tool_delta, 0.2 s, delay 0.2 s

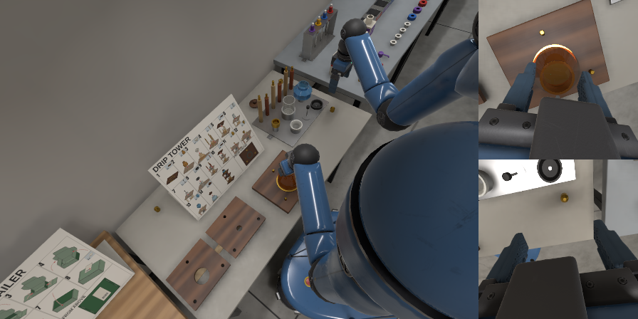R 306 798 791, -1 100 0, 64 0 77, 94. L 80 867 445, -12 94 32, 94 0 35, 61. Base. Camera 988, -11 86 49, 99 12 0

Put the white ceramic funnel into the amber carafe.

R530431533500508500477 L510462463 B500500500
